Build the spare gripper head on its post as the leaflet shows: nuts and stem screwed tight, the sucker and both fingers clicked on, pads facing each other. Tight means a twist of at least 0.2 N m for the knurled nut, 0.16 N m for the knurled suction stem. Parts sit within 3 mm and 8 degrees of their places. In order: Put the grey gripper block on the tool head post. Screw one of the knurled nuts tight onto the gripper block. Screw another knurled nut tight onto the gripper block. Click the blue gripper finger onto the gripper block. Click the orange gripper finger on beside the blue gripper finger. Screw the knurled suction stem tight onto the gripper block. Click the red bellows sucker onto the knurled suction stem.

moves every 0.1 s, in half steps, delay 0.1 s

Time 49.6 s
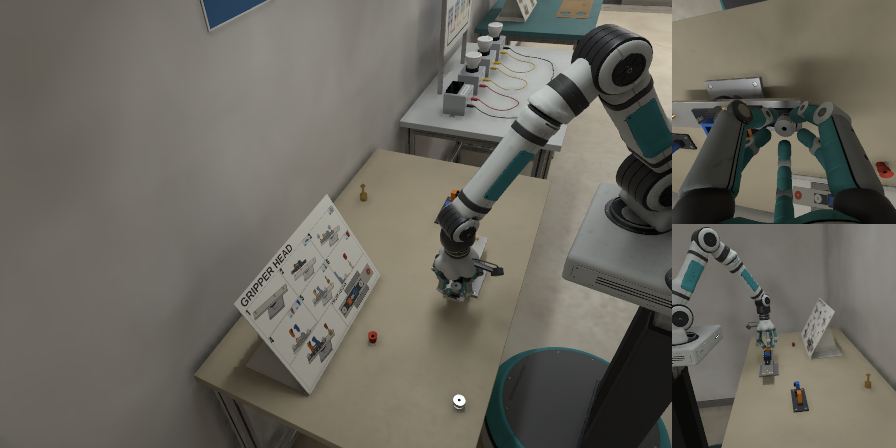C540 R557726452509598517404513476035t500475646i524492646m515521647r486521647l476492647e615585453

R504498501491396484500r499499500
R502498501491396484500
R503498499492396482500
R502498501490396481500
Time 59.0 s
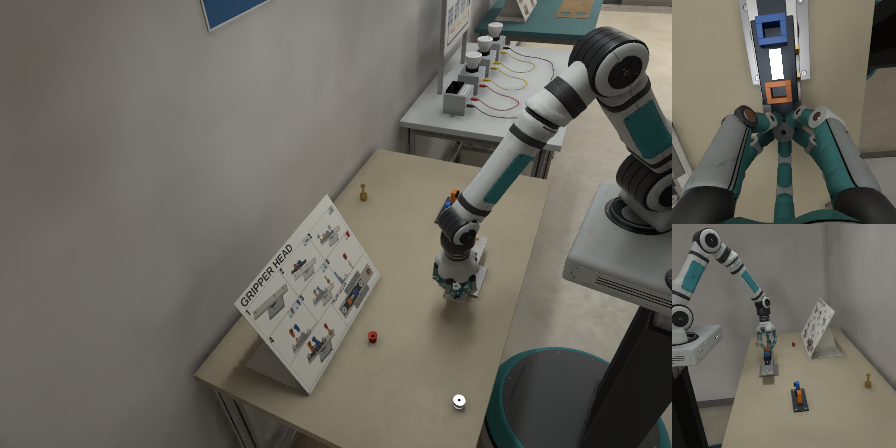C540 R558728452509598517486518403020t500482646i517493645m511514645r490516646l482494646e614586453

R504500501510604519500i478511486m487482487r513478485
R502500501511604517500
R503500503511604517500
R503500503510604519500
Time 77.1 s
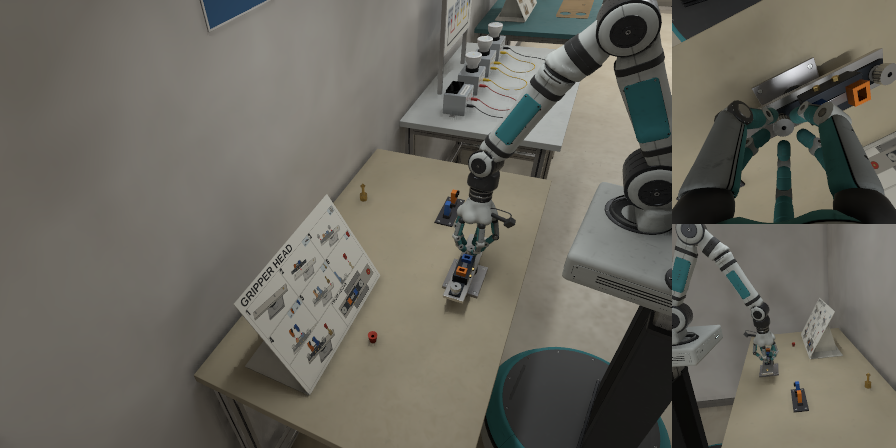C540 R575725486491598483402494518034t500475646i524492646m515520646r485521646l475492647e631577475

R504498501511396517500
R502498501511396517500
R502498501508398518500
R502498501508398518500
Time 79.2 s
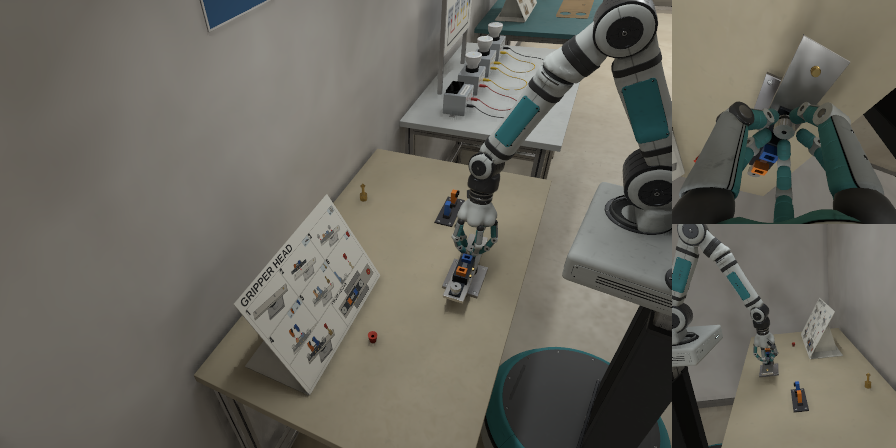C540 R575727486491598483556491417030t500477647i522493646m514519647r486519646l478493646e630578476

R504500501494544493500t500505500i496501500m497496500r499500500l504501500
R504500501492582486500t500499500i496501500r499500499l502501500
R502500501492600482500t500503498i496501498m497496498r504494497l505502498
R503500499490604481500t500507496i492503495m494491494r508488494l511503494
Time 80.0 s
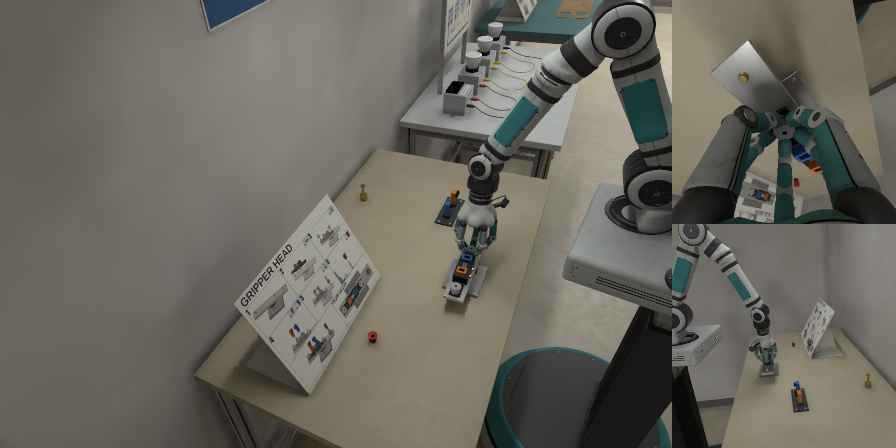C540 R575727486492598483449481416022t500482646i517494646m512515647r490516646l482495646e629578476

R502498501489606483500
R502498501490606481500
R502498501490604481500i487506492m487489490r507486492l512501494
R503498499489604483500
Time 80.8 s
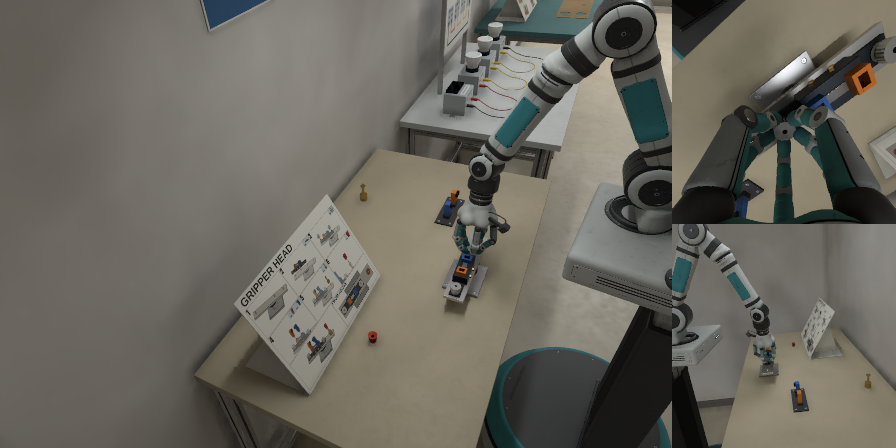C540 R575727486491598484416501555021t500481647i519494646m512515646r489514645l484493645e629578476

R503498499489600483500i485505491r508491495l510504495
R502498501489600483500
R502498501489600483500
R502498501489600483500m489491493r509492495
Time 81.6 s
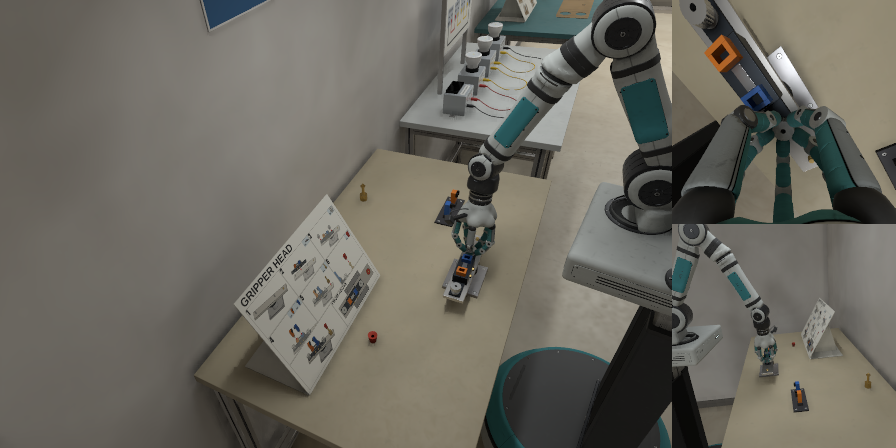C540 R575727486492598484552518584021t500480647i518494646m510514645r488514646l482492646e629578476

R504498501489606483500
R504498501491604484500t500512493i487503493m491491494r510491494l513506492
R503498499491604484500
R503498499489604483500i487502493m493491494l514507491
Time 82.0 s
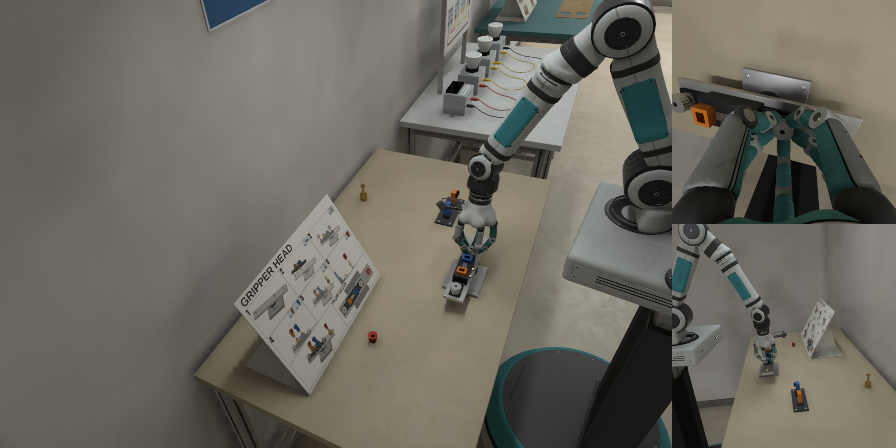C540 R575727486492598484597511520021t500481647i517495645m509515645r489515646l481493647e629578476

R504498501489606483500
R502496501491590486500t500507497i492501497m495494497r506494496l509504495
R503492499494548493500t500501500i499500500m499499499r501498499l502500499
R504488501499498502500t500499500i501500500m499500500r500500499l500499500
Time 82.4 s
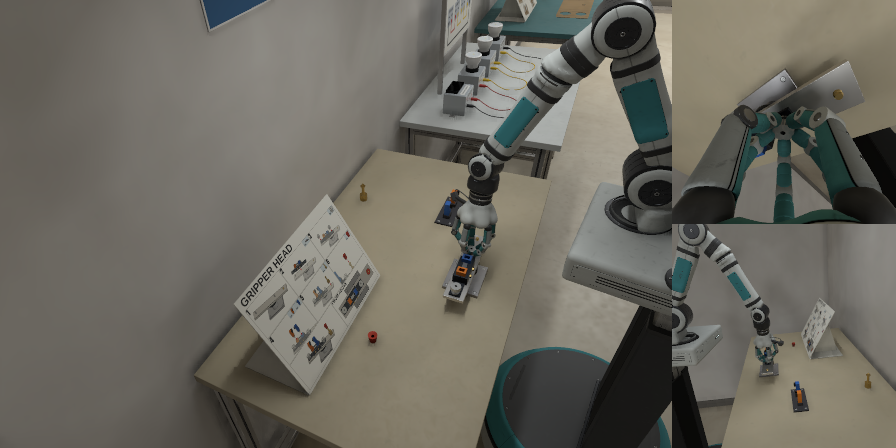C540 R575727486492598483585498448021t500482646i517495645m510515645r489516647l481494647e629578476

R504488501505444510500t500499500m499500499r499500499l499499500
R502490501509408516500t500499499i500500499m500500499
R502494501510396519500i500499500m501500499r499501500l498500500
R502496501508396518500t500496500i504498500m503503500r497503501l496499500
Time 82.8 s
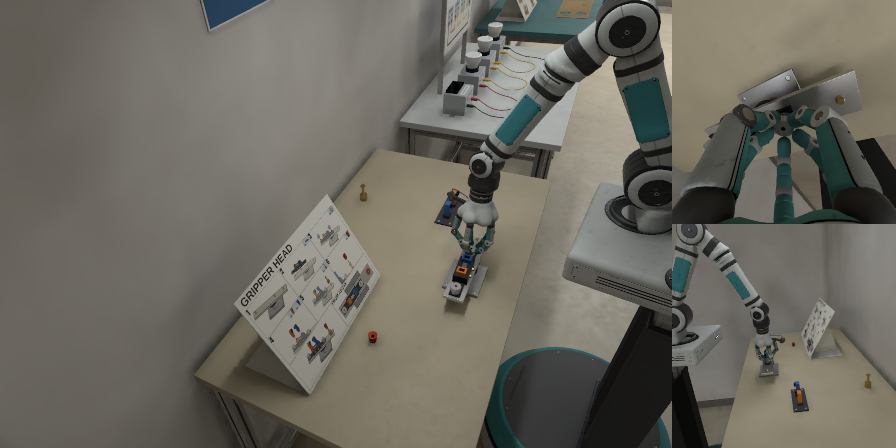C540 R575725486491598483597505478024t500479646i519495645m510517645r488516646l481492647e631578475

R502498501508396518500r497503500l496499500
R502500501510396519500r498503500l496499500
R504500500510396519500i502499501m502501501r499502500
R504498500508396518500t500499500m502501501
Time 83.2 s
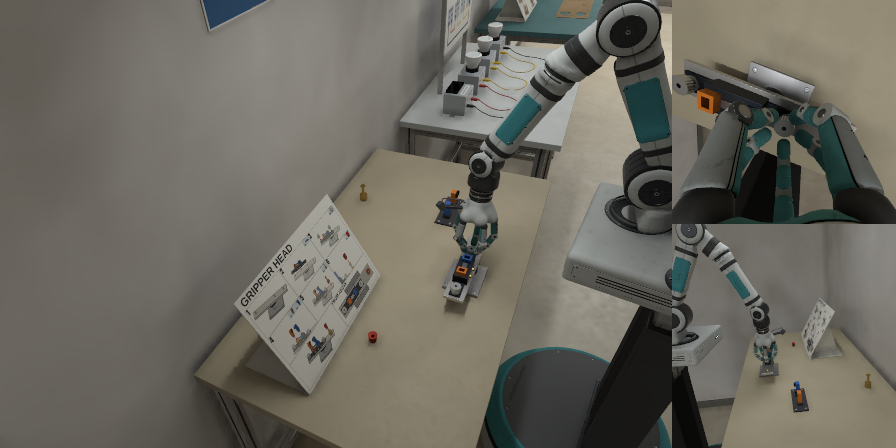C540 R575725486491598483583516553031t500476646i522493645m512519645r486519647l477492647e631577475

R502498501508394518500i501499501l500501499
R501498503510394519500
R504498501510396519500i501500500
R504498501510396519500
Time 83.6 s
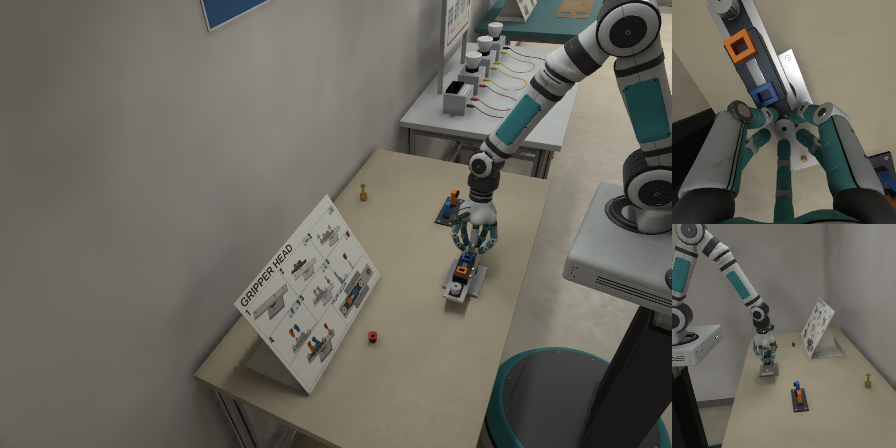C540 R575725486491598483518518597033t500475646i523492646m514520646r485520647l476492646e631578475

R502498501510396519500m501501500
R502498501509396516500
R504498501509396516500
R504498501510394519500
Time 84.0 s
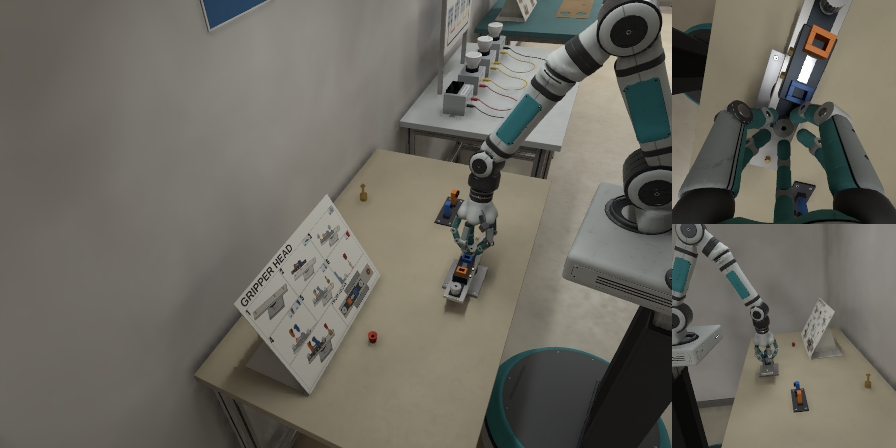C540 R575725486491598483442509581034t500475646i524492646m515520646r485520647l476492646e631577475

R503498499510394519500
R503498499508396518500
R502500501508396518500
R504500501510396519500
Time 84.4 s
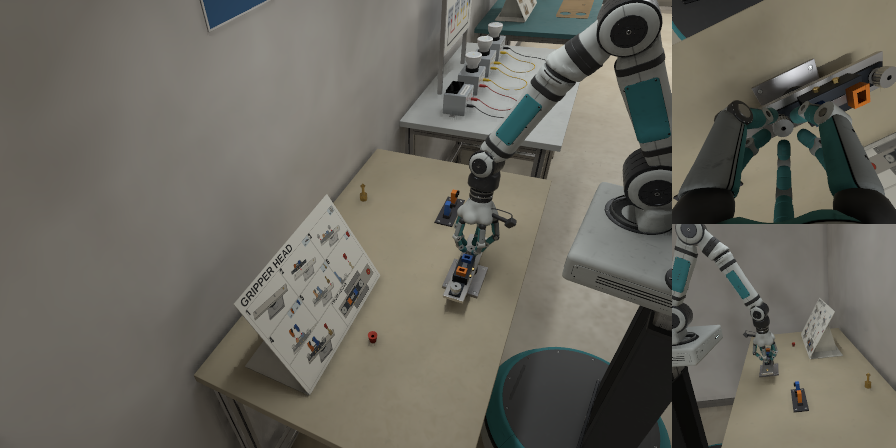C540 R575725486491598483401494516034t500475646i524492646m515521646r485520647l476492646e631577475

R504498501510396519500
R502498501510396519500
R502498501510396519500
R502498501510396519500
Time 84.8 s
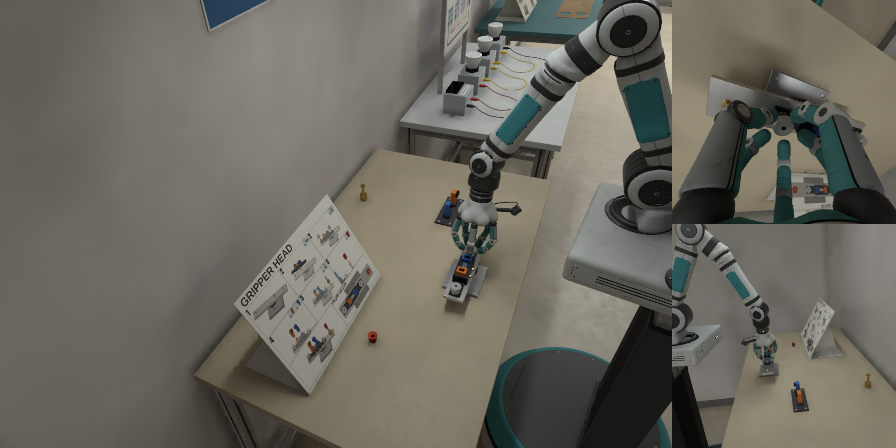C540 R575725486491598483421483441034t500475646i524492646m515521646r485520647l476492646e631577475

R504498501511394517500
R504498501511394517500
R502500501508396518500
R502504501508398518500
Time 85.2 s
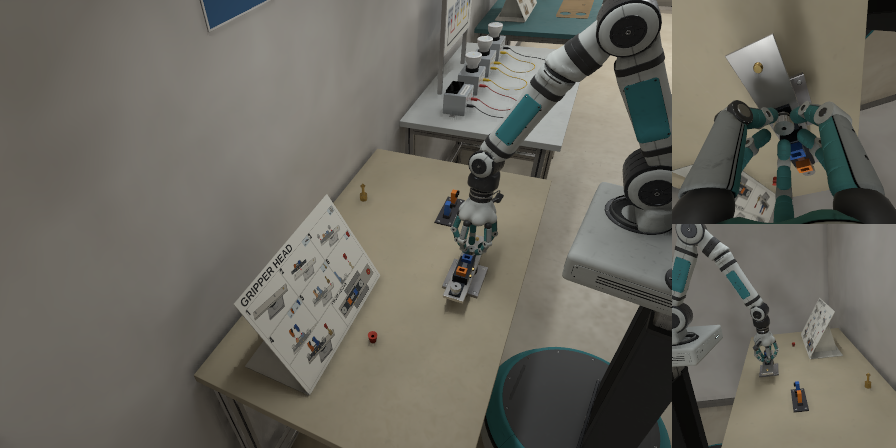C540 R575725486492598483489482402034t500475646i524492646m515521646r485520647l476492646e631577475

R504508501508402518500
R504506500506434511500
R504500500502474505500
hold
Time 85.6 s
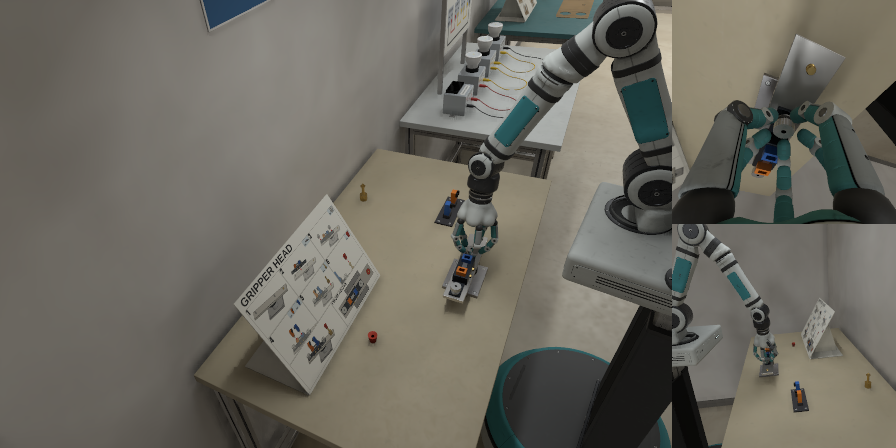C540 R575727486492598483553490416034t500475646i524492646m515521646r485520647l476492646e629578476

hold
R501502503t500501500r501499500
R499504502t500504500i496501500m498497500r503496500l504501500
Rt500505500i493502500m496494500l507502500
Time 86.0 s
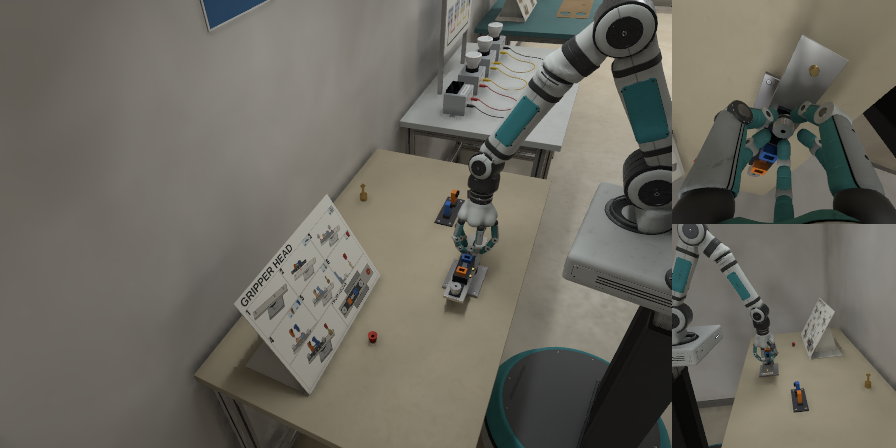C540 R575727486491598483555490417034t500475646i524492646m515521646r485520647l476492646e629578476

R502500501501508498500t500505500i496501500m498497500r503496500l504501500
R504498500497544492500t500505500i496501500m497496500r503495500l504501500
R504498501492582486500t500501500i499500500m499499500r501498499l501500500
R504500501491600484500t500503498i494502497m496495497r503494496l505502497
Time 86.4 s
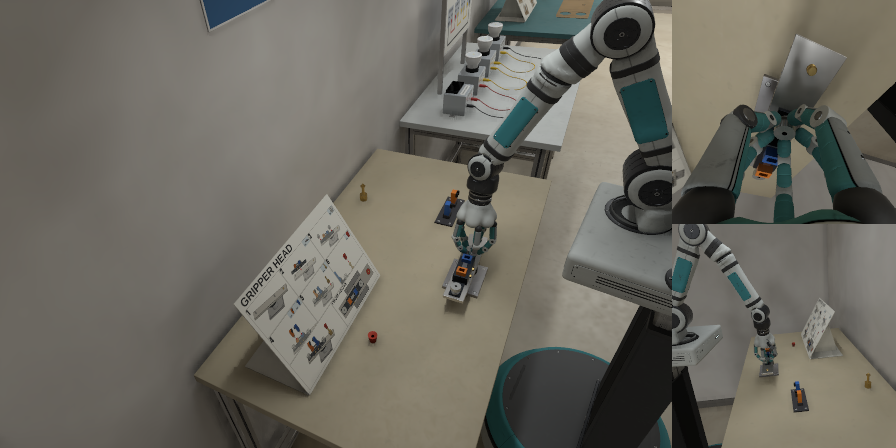C540 R575727486492598483543488410025t500481647i520493647m513517647r489517648l481494647e629578476

R502500501491602484500t500507496i489504494m493491494r506489493l511503494
R502500501492602482500t500510495i485505492m491488492r508485491l514504492
R502498501490602481500t500509495
R502498501490604481500l512504494
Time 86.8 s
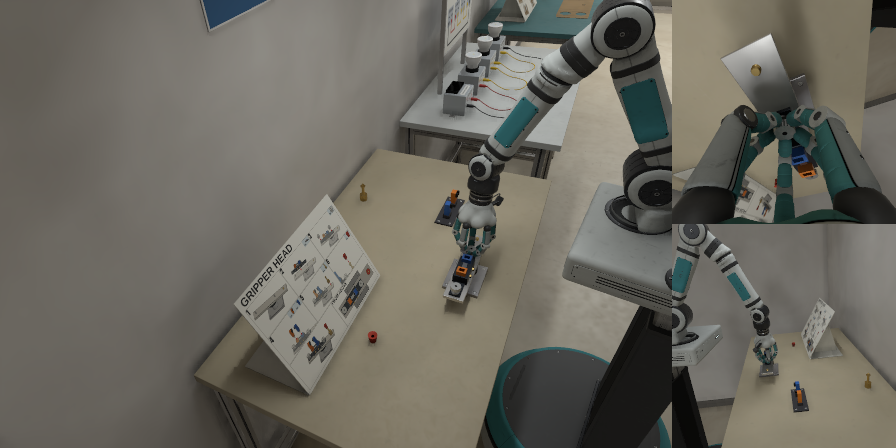C540 R575728486491598483468481407022t500482646i518494646m512516646r490517647l483494645e629578476

R502498501490604481500i486506492m491489492l511504494
R502498501492604482500r506487492l510504495
R502498501491606484500m489490492
R502498501489606483500
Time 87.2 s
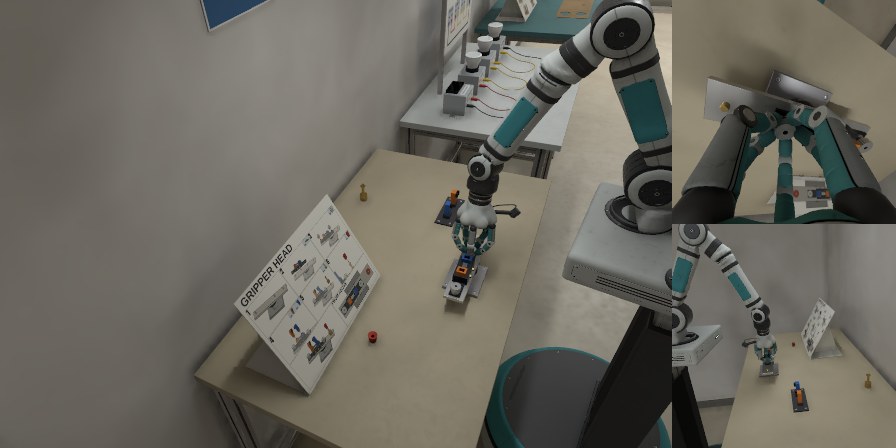C540 R575728486491598483407486467022t500481646i519493647m514514646r491516646l484495645e629578476

R502498501490606481500t500507496i487507492m489493494r503489495l508502497
R502498501490604481500t500509495i485508490m489490492r504488494l510503495
R502498501489604483500r503488495
R502498501489606483500r504489495
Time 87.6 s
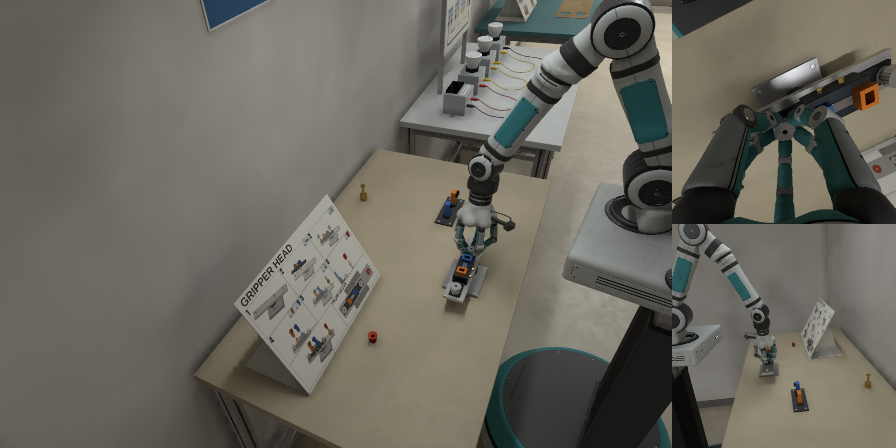C540 R575728486491598484410499544021t500481646i519493647m512514646r491515645l484493645e629578476

R502498501488606482500m490491493
R502500501488606482500
R502500501490606481500
R502498501490604481500i485506491m492492494r504491496l509506495
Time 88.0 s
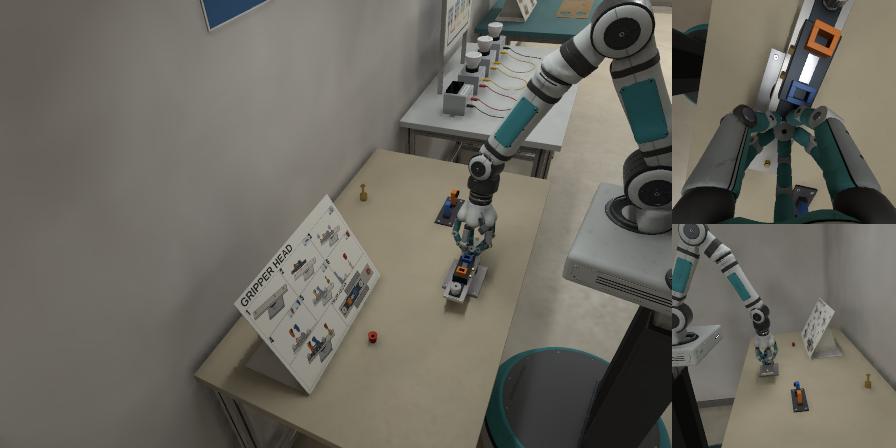C540 R575728486491598483469514594021t500480646i519494646m511514645r490514645l483492645e629579476

R502498501489604483500l510507495
R502498501489606483500t500511494m494492495l511507494
R502498501489606483500i485505491
R502498501489604483500
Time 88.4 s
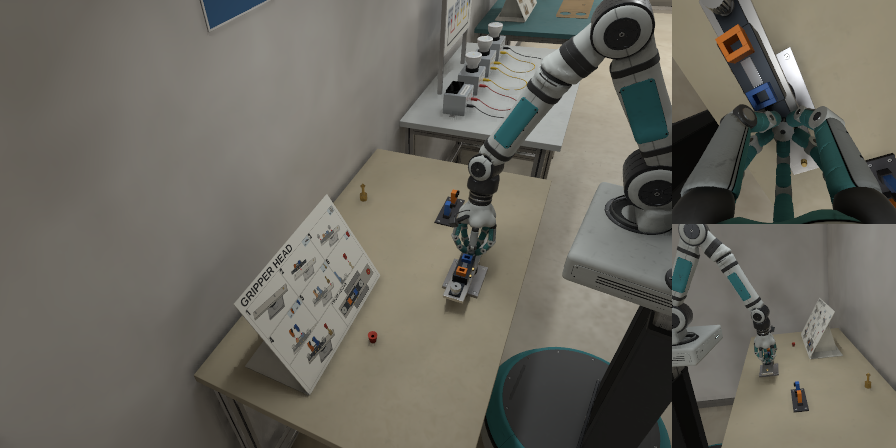C540 R575728486491598483547519586021t500480646i518494646m510514644r488514645l482492646e629579476

R502498501489602483500m495492496r506491495l513507492
R502498501489602483500
R502498501491602484500
R502498501491600484500i487504493m496491496l514508492
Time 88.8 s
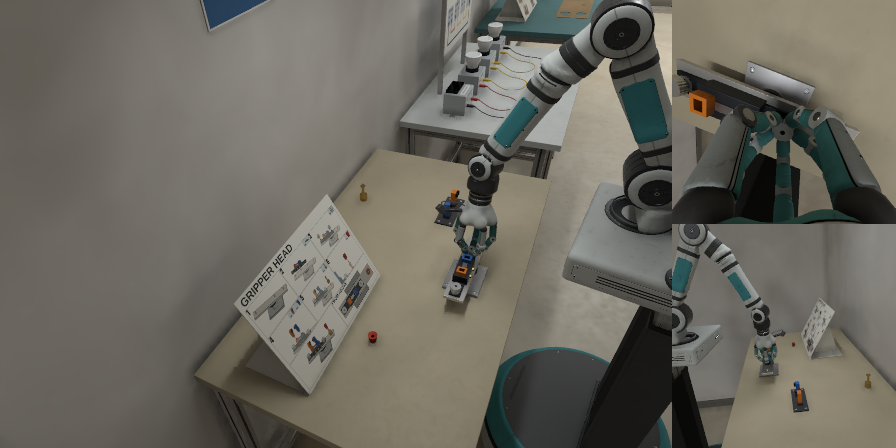C540 R575728486492598483592514536021t500481646i517494645m510515644r488515646l481493647e629579476

R502498501491600486500
R502500501491600484500r507489494l514505492
R502498501491588486500t500506497i492503496m497494497r504492496l510503495
R502494501495550492500t500501500i498501499m499498499r501498499l502501499
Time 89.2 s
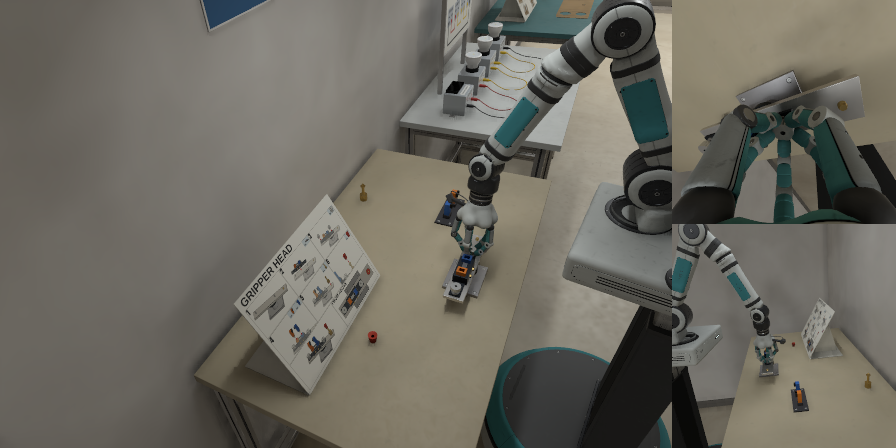C540 R575728486491598483593502463021t500482645i516493645m511515645r489516647l481494647e629578476

R502490501500504500500t500499501i501500500m500500499r500500499l499500500
R502488501505450508500t500499500m500500499r500500499
R502488501507412516500t500499499i500499499m500500499r499500499l499500499
R502492501508398518500t500498500i501499500l498500500
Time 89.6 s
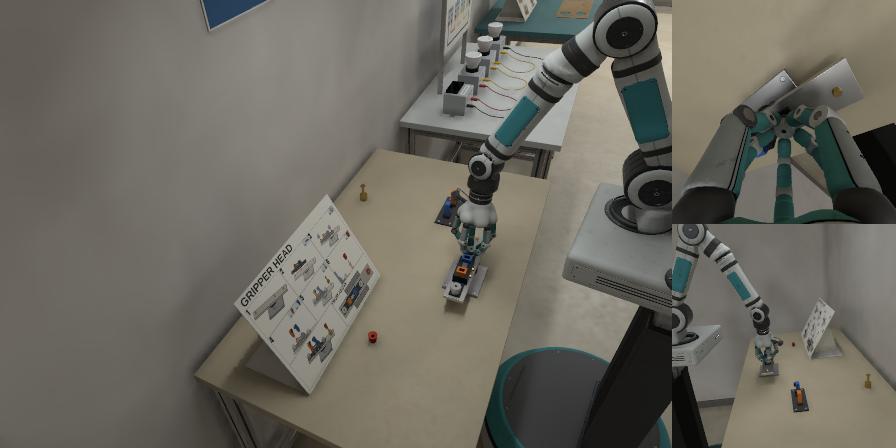C540 R575726486491598484590501457025t500480646i518493645m512517645r488517647l480494647e630578476

R502496501508400518500t500496500i503499500m502502500r498503500l496499500
R504500501508400518500t500497500
R504500501508400518500
R504498501510400519500t500499501i502500501l498499500
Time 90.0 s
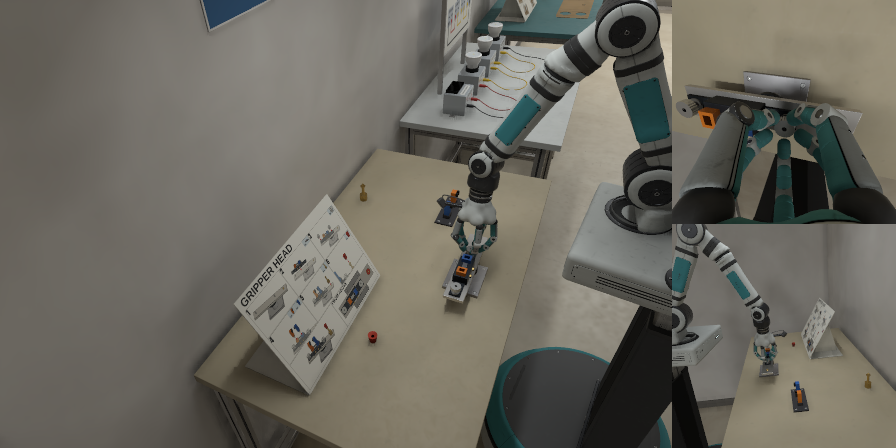C540 R575726486491598483594514532029t500477646i520492645m513518645r486519646l477493647e630578475

R503498499510398519500t500498501i502500501m501501501r499501500l499499500
R503498499511396517500i503500501m501502501
R502498501509394516500
R504498501508394518500m501501501
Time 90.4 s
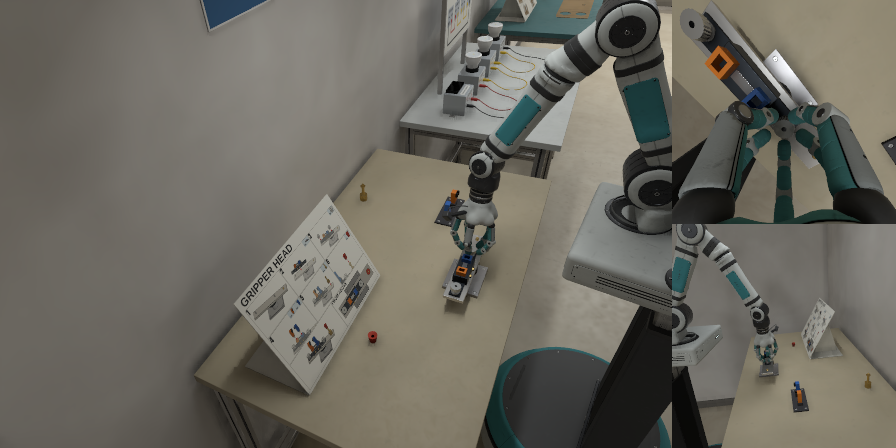C540 R575726486491598483543519588033t500475647i522492646m514519646r485520646l476492647e630578475

R504500501508396518500
R504498501510396519500
R502498501510396519500
R502498501510396519500
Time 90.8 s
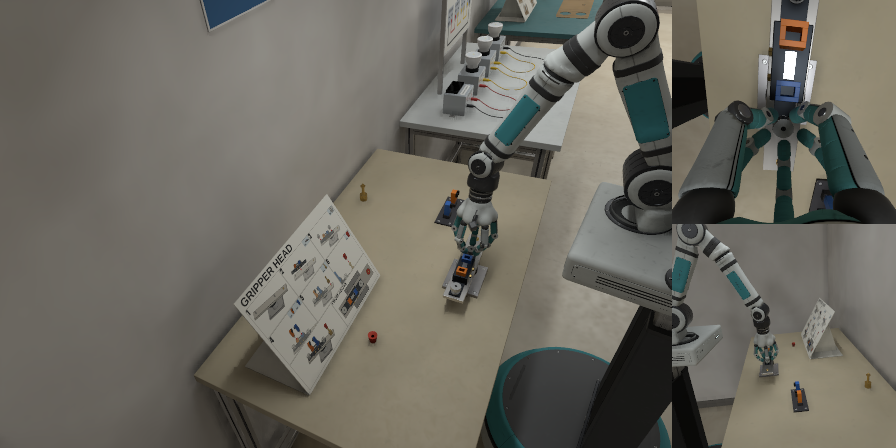C540 R575726486491598483456511589034t500475647i524492646m515520647r485520646l476492647e630578475

R502498501508396518500
R504498501508396518500
R504498501510396519500
R504498501510394519500
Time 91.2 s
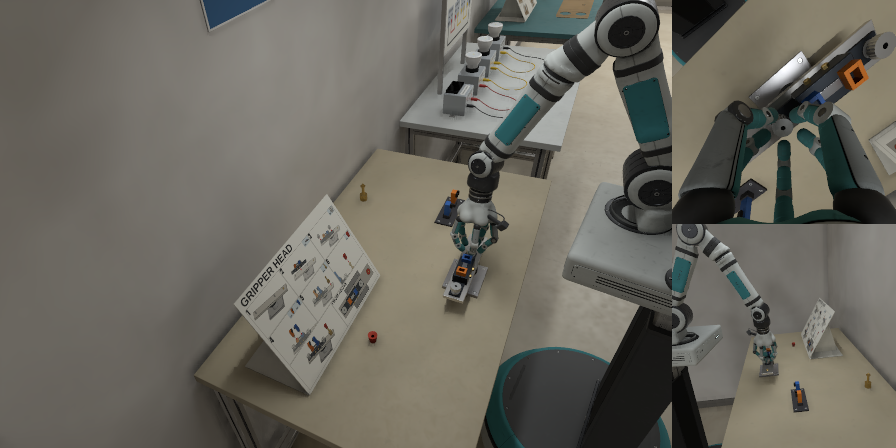C540 R575726486491598483405497532034t500475647i524492646m515520647r485521646l476492647e630578476

R503498499511394517500
R502500501511396517500
R502500501510396519500
R502498501508396518500
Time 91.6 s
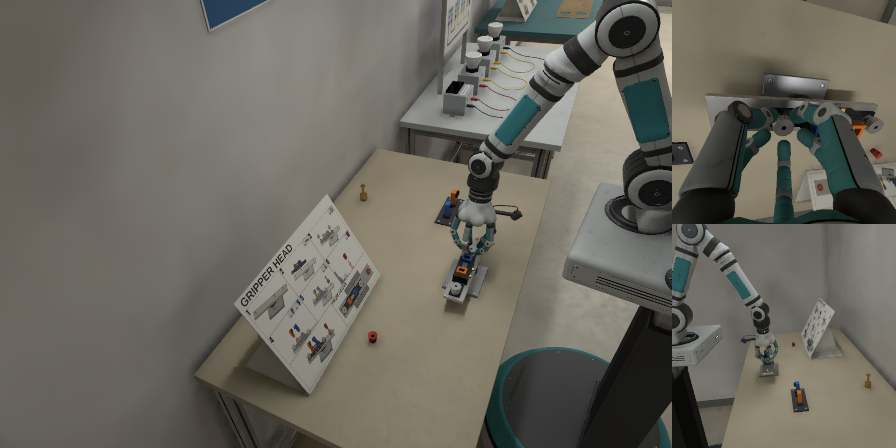C540 R575726486492598483408486463034t500475647i524492646m515520647r485521646l476492647e630578475

R504498501508396518500
R504498501510396519500
R504498500510396519500
R503498499510396519500
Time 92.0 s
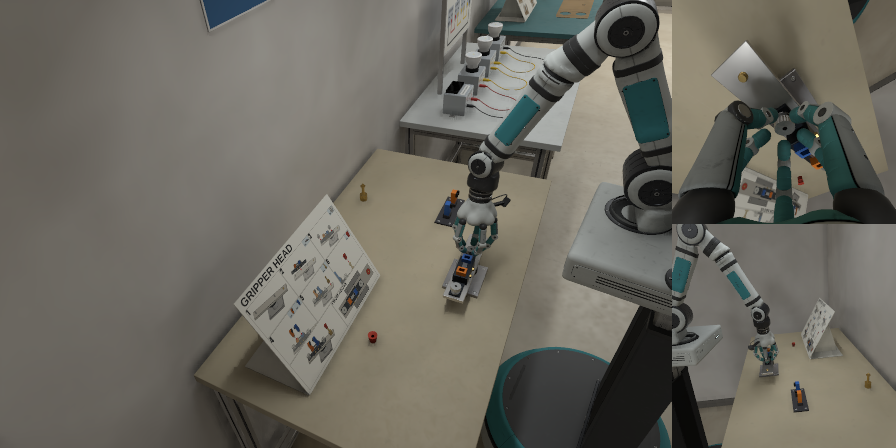C540 R575726486491598483463481409034t500475647i524492646m515520647r485521646l476492647e630578475

R502502501510396519500
R504506501509398516500
R504506501508422514500
R502504501503464508500
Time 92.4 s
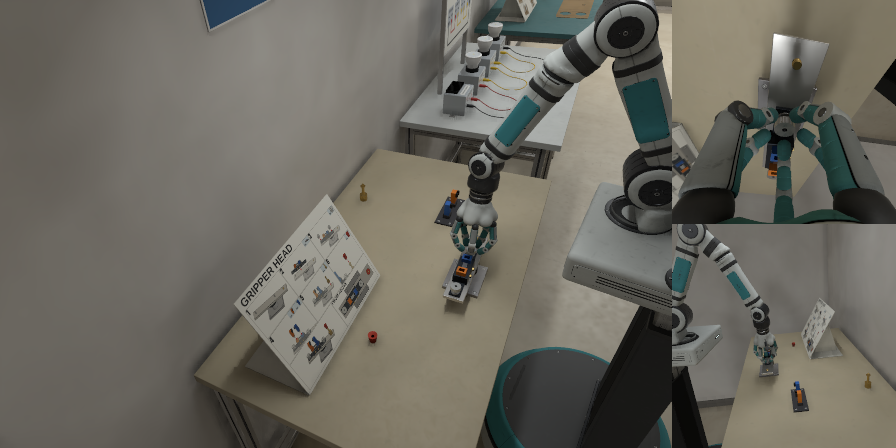C540 R575726486492598483540488409034t500475647i524492646m515520647r485520646l476492647e630578476

hold
R502498501500500500500
hold
hold
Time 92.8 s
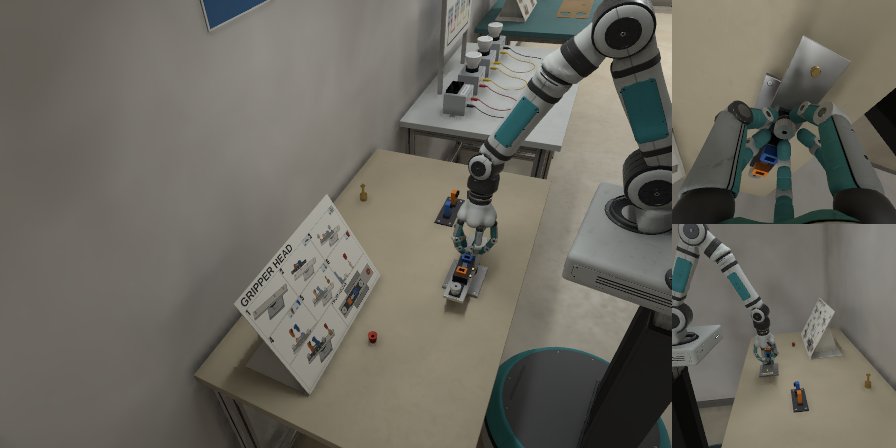C540 R575727486491598483555491417034t500475647i524492646m515520647r485520646l476492647e629578476

R504500500t500504500i497501500m498497500r501498500l504501500
R504502500t500505500i496502500m497496500r503495500l505501500
Rt500505500m497496500r502497500l505502500
R504500500498508499500t500505500i496502500m497496500r502496500l506502500
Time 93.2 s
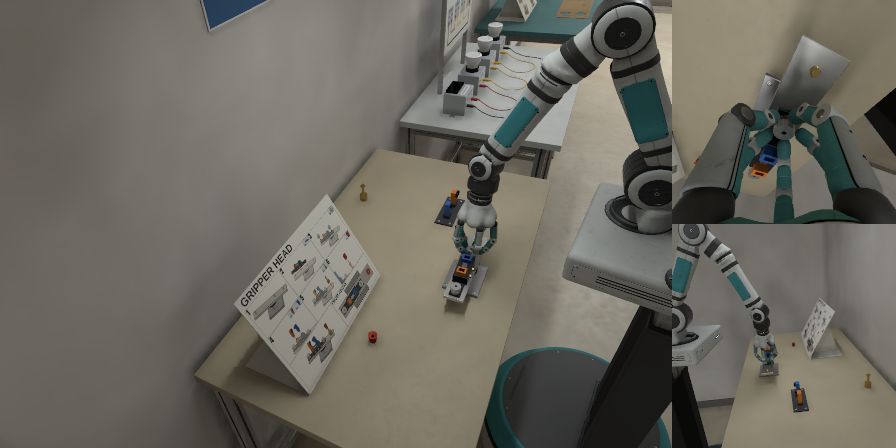C540 R575728486491598483555491417026t500480647i521493646m513517647r487517646l480493647e629578476

R504498501495544492500t500504500i496501500m497496500r503496500l505502500
R504498501492582486500t500500499i495501500m500500499r501498500l501500499
R504500500491600484500t500504497i495502497m496495496r502496497l507501496
R503500499490604481500t500508496i490504494m492490493r504490494l513503493
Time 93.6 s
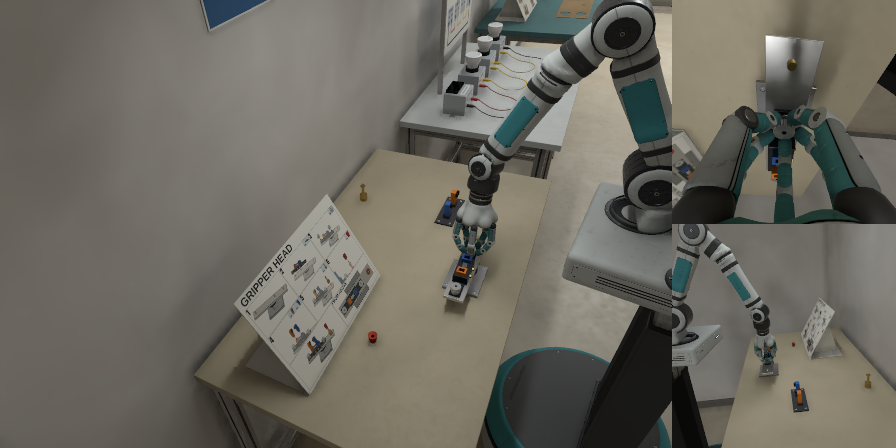C540 R575727486491598483516485403024t500480647i519493647m512516647r489517647l480494648e629578476

R502500501490604481500t500512494i487506491m490487491r507486491l518504490
R502500501492604482500m490488492l516504491
R504498501492606482500i487506492m490487492l515504492
R504498501490606481500t500510495r506487493
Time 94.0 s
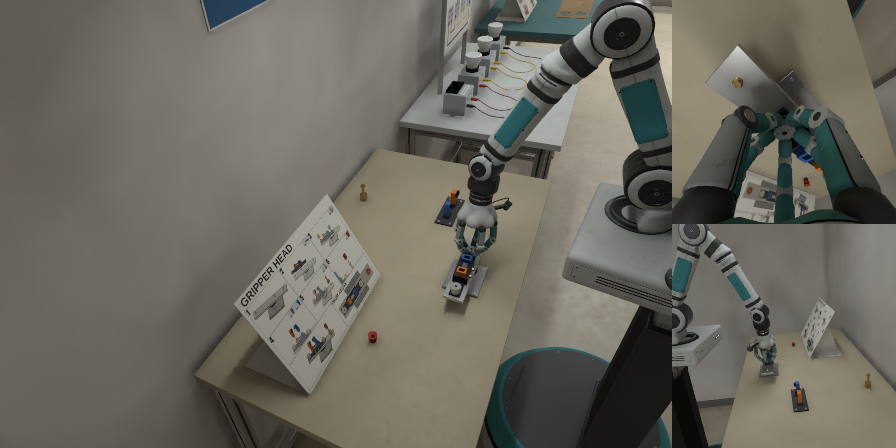C540 R575728486491598484433482428022t500482646i518494646m512516647r490517646l483495646e629578476

R502498501489604483500r505486493
R502498501489604483500
R502500501490606481500
R502500501490606481500i487508491m488488491r503486493l514503493
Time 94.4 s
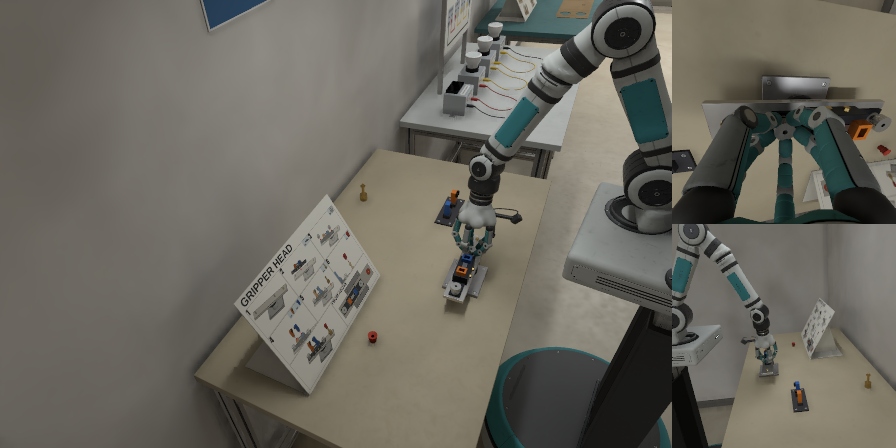C540 R575728486491598483401489489021t500482646i518493646m512515647r491516645l483495646e629578476

R503498499490604481500
R503498499489604483500
R504500501489604483500i486509491r503488495l513504494
R504500501488606482500
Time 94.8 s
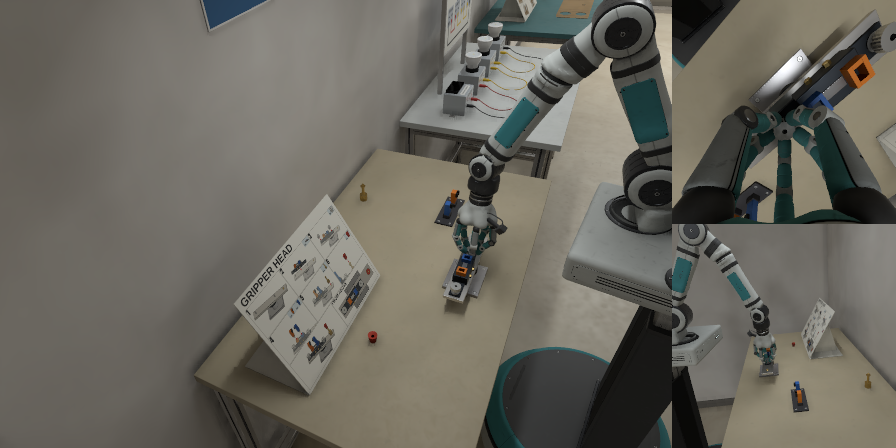C540 R575728486491598484428505570021t500481647i518492647m512515647r490515645l483494646e629578476

R502500501488606482500
R502500501490606481500
R504500501490604481500t500512494m491488492r504490495l513506493
R504500500489604483500
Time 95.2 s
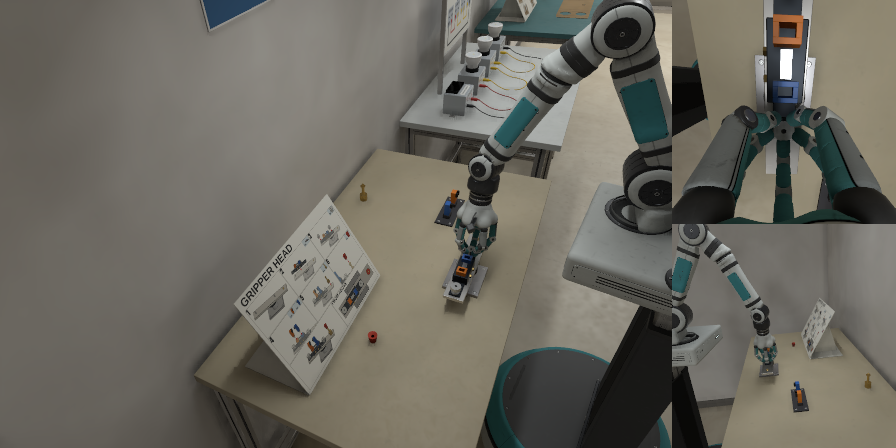C540 R575728486491598484500516599020t500480647i518494646m510515646r489513645l482492647e629578476

R504500500489606483500m493489493l514507492
R504500500489606483500
R503500499489604483500t500513493i487508492m494489494r505492496
R503500499489604483500
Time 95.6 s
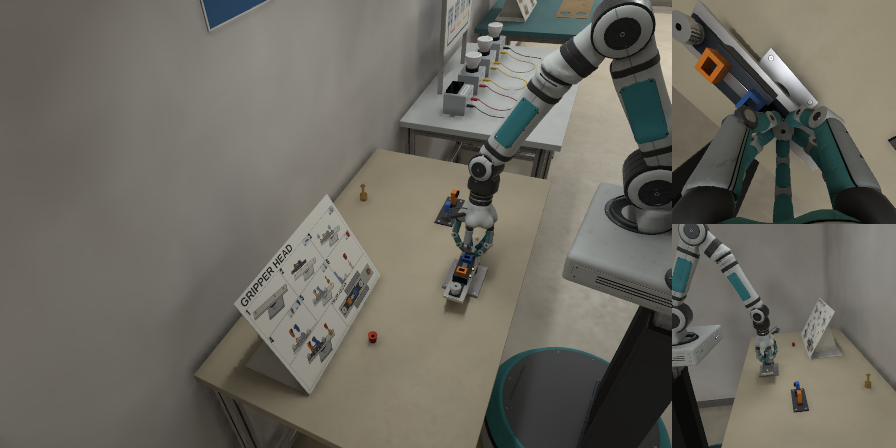C540 R575728486491598484565518574020t500480647i517494646m510514645r488513645l482493647e629578476

R503500499489604483500
R502500501489606483500i488507493m495489495r506491495l516507491
R502500501489606483500
R503500499489604483500
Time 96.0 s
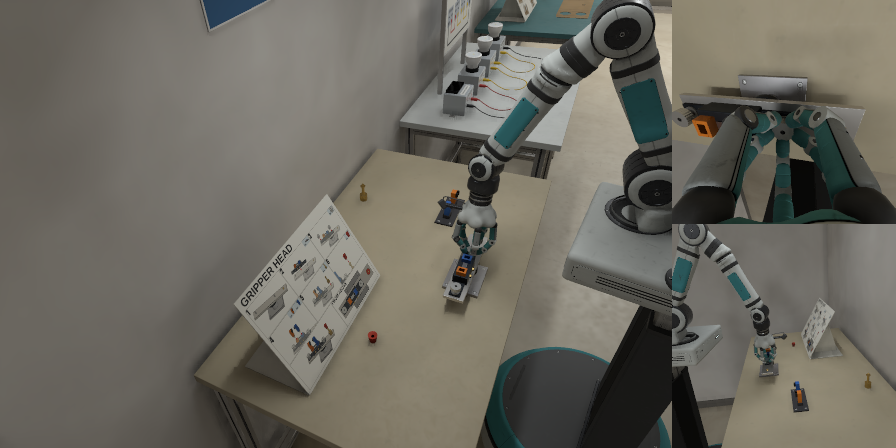C540 R575728486492598484599509505021t500481647i517494645m509515645r488514646l481494648e629578476

R503500499489604483500i490506494m496489495l516503491
R502498501492578486500t500506497i495503497m498494497r503495497l508501496
R502492501496536494500t500499500i500500501m499500500r500499500l499500500
R502490501500482504500i501500500m500500499r500500499
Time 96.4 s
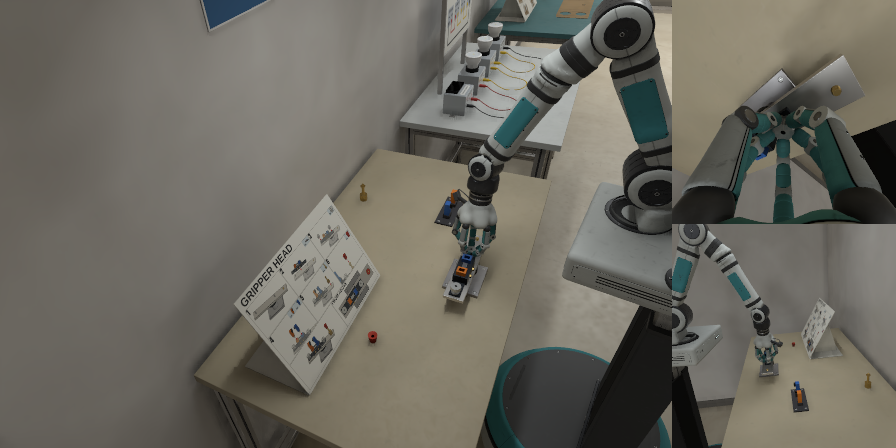C540 R575727486492598483583498445022t500481647i517494645m510516646r488516646l481495648e629578476

R504488501506432513500t500499500m500500499r499500499l499500500
R502490501509404516500t500499500i500500499
R503494499508396518500t500498500i501499500m501500500r499502500l498499500
R502498501508396518500t500495500i505498500m503504500r497504500l495498499
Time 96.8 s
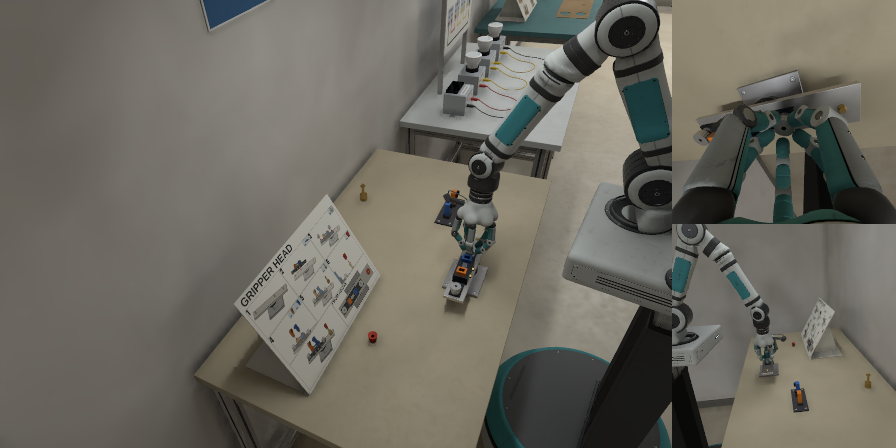C540 R575726486492598483600507493024t500479647i519494645m511516645r487516645l480495648e630578475

R502498501510398519500i507497501m504505501r498504501l495498499
R502498501510398519500m504504501r499503501l497498499
R504498501508396518500i502499501m502501501r500502501
R504500501508396518500l500499500
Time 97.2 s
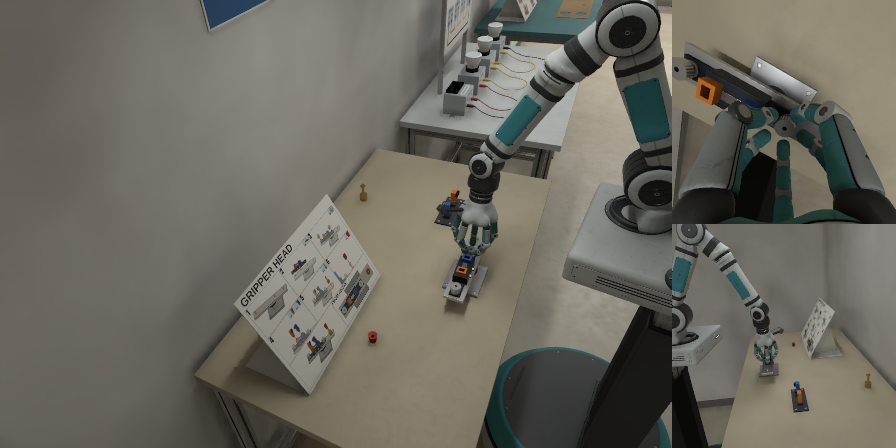C540 R575726486491598483574517565034t500475647i525491646m514521646r485519646l475493647e630578475

R502500501508398518500
R502498501510398519500i499501500
R504498501510396519500
R504498501511396517500
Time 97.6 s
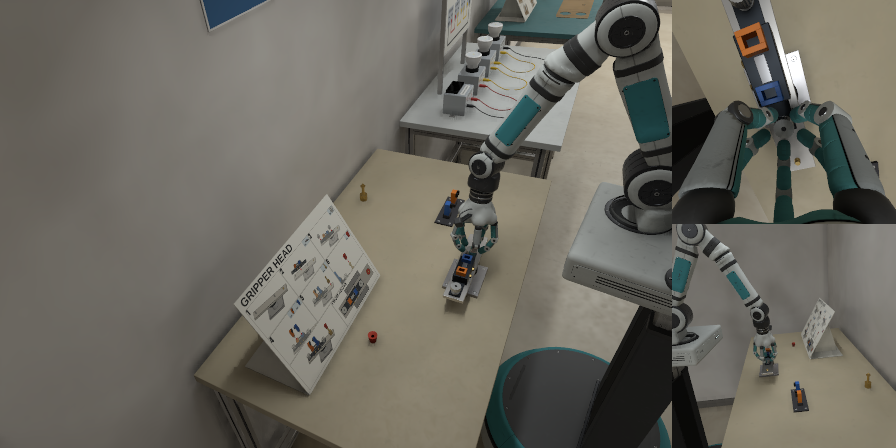C540 R575726486491598483494516599034t500475647i524492646m515520646r485520646l475492647e630578475

R502498501509396516500
R502498501508396518500
R504498501508398518500
R504498501510398519500
